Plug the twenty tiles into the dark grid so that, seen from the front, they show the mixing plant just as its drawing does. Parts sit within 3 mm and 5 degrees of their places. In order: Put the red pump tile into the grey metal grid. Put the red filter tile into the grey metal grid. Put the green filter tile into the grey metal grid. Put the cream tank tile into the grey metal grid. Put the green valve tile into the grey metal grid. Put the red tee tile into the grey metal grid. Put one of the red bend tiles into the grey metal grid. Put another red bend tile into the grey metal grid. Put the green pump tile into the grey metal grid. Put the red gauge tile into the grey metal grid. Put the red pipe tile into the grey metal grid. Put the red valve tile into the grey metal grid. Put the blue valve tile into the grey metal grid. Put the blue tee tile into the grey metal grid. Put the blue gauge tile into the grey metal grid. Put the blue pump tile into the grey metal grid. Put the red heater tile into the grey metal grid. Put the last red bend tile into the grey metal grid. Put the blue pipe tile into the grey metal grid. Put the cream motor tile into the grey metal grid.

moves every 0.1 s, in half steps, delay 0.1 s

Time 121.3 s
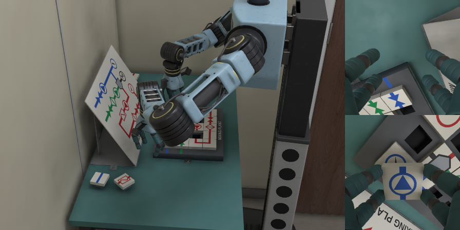C534 R506735618500600501571501430042t518471630i519530631m481530631r481471631e552688678 L486737551500600501416499554053t519535631i519465631m481465631r481534631e509661481

R494500379497414500500 L438498368497534500500
R492500383499428501500 L429500394499528501500
R494504401499448501500 L434510436500520500500
R496506423499466501500 L445516472500512500500
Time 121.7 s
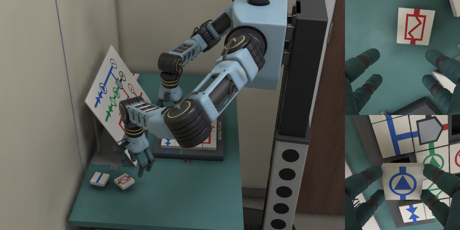C534 R504736597500600501597500476042t518471630i519530631m481530631r481471631e539687665 L476738528500600500428500570053t519535631i519465631m481465631r481534631e517654471

R498504456497482500500 L466514495499508501500
hold
R502500496
hold
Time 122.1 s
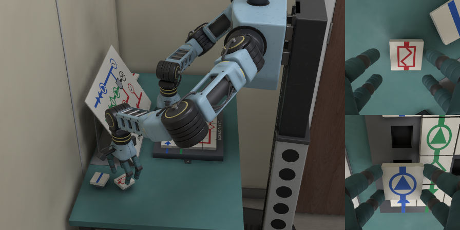C534 R503737587500600501600500492042t518471630i519530631m481530631r481471631e535687657 L468740524500600500433500574053t519535631i519465631m481465631r481534631e515655472

hold
hold
L501500501
hold
R504498504
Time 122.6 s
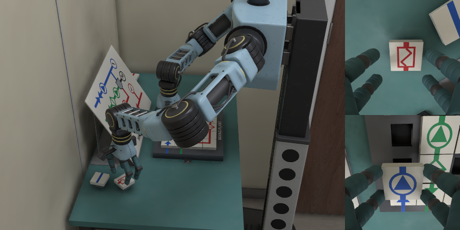C534 R503737587500600500600500492042t518471630i519530631m481530631r481471631e535687657 L468740524500600500433500574053t519535631i519465631m481465631r481534631e515655472

hold
hold
hold
R501500501
Re516518488
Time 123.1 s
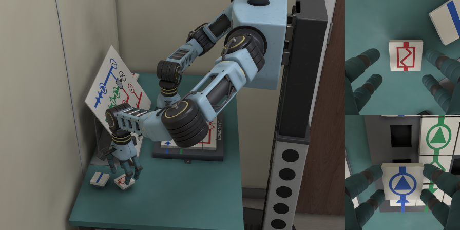C534 R503737587500600500600500492042t518471630i519530631m481530631r481471631e535687657 L468740524500600500433500574053t519535631i519465631m481465631r481534631e515655472

Re535536476
Re548548467
R503500503501500501500e552546462
Re540532470
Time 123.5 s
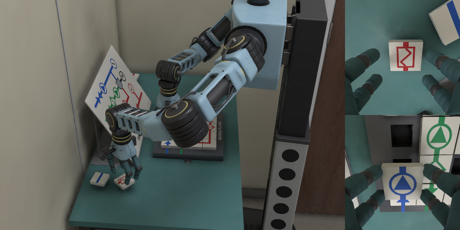C534 R503737587501600499600499492042t518471630i519530631m481530631r481471631e540692654 L468740524500600500433500574053t519535631i519465631m481465631r481534631e515655472

hold
hold
hold
hold
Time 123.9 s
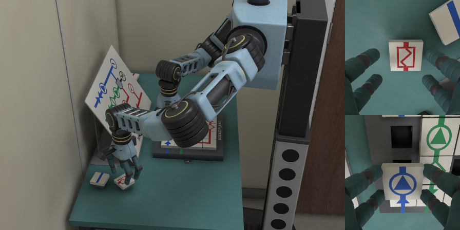C534 R503737588500600500600500492042t518471630i519530631m481530631r481471631e545696650 L468740524500600500433500574053t519535631i519465631m481465631r481534631e515655472

R503506500
R503514500e494496505
R503518500e490494509
R501516501e488492511
R501510501
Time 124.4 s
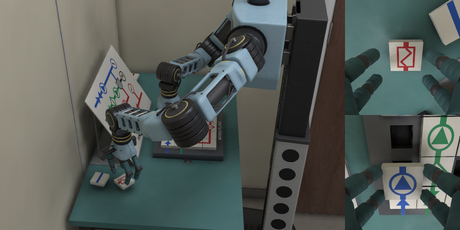C534 R503739587500600500600500492042t518471630i519530631m481530631r481471631e544695651 L468740524500600500433500574053t519535631i519465631m481465631r481534631e515655472

hold
hold
hold
R504500502 L498504504500498500500
R504502502e491492508 L494510505
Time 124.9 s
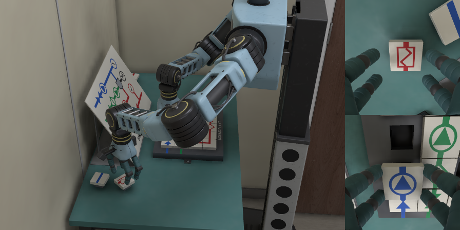C534 R503740587500600500600500492042t518471630i519530631m481530631r481471631e543695652 L468740524500600500433500574053t519535631i519465631m481465631r481534631e515655472

R503506503e487490509 L494522505500498500500
R501510501e485488511 L498532504
R501514501e488490508 L501534501
R503514500e490492507 L501530501
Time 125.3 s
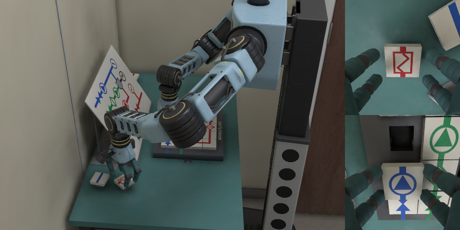C534 R503741587500600500600500492042t518471630i519530631m481530631r481471631e542693653 L467745525500600500432500573053t519535631i519465631m481465631r481534631e514656474

R504510502e494494505 L501518501
R503506503
hold
hold
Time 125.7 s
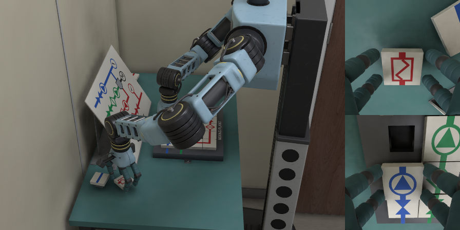C534 R503743587500600500600500492042t518471630i519530631m481530631r481471631e540692654 L467748525500600500432500573053t519535631i519465631m481465631r481534631e513658475

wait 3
L504496504
L505496506
hold
hold
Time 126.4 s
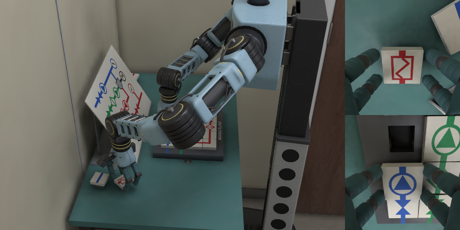C534 R503743587500600500600500492042t518471630i519530631m481530631r481471631e540692654 L467748525500600500432500573053t519535631i519465631m481465631r481534631e513658475

hold
Rt500510498i500482496m500482496r500517496 Lt500495500i500505500m500505500r500495500
R503498503t500503499i500495499m500495499r500505499e490492504
Rt500499500i500501500m500501500r500499500e487488506 L503482503i500505500m500505500
R501496501t500497500i500504500m500504500r500497500 L505466506i500505500m500505500r500495500
R501486501t500497500i500504500m500504500r500496500 L514454512500498500500t500497500i500506499m500506499r500494499
